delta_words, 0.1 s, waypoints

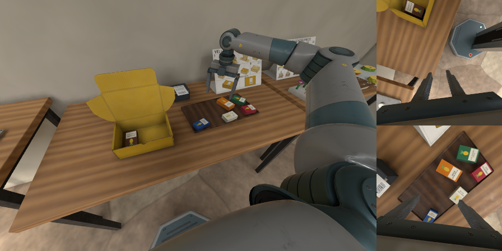R 175 404 615, 0 100 -1, 86 0 -51, 125. L -441 290 73, 0 100 0, 74 0 -67, 45. Base. Head -23 47. Camera 551, 0 74 67, 100 0 0

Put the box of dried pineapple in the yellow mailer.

R right 53 down 6 away 49 cw 14 L right 0 tipaway 0 B500500500 E501500
